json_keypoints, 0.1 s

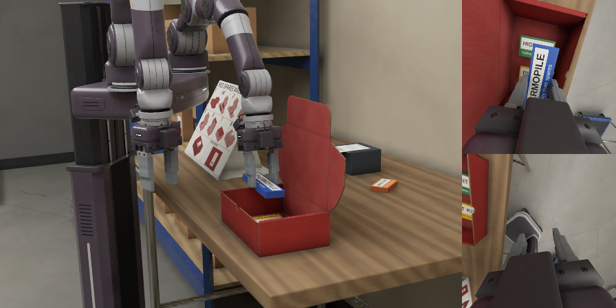R 217 -415 162, 0 0 -100, -42 -91 0, 55. L 394 -233 122, 10 -14 -99, -81 -59 0, 44. Base. Camera 717 -1515 494, -29 93 -23, 96 29 -3
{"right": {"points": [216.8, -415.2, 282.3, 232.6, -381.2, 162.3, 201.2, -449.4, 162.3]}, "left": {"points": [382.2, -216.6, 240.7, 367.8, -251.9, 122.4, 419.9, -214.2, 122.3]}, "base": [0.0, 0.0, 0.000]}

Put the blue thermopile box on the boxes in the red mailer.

{"right": {"points": [216.9, -414.9, 282.2, 232.6, -381.0, 162.2, 201.3, -449.2, 162.3]}, "left": {"points": [397.9, -225.5, 194.7, 388.7, -261.6, 77.3, 434.2, -228.8, 77.0]}, "base": [0.1, 0.1, 0.000]}
